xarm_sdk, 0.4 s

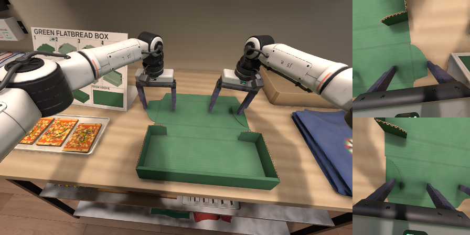R 642 -150 27, 7 13 -99, 0 99 14, 109. L 642 123 23, 7 -2 -100, -1 100 -2, 111. Base. Head 5 45. Camera 149 9 456, 71 6 -71, 9 -100 0
right.set_servo_cartesian([642.1, -149.7, 27.3, 172.2, 4.0, 179.3])
right.set_gripper_position(724)
left.set_servo_cartesian([642.0, 122.7, 22.5, -178.8, 4.1, -179.4])
left.set_gripper_position(734)
base.move(0.0, 0.0, 0.0)
head.move(5.0, 45.1)

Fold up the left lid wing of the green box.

right.set_servo_cartesian([641.9, -145.6, 16.3, 169.9, 3.9, 179.3])
right.set_gripper_position(719)
left.set_servo_cartesian([642.5, 106.0, 41.5, -177.4, 4.0, -179.5])
left.set_gripper_position(716)
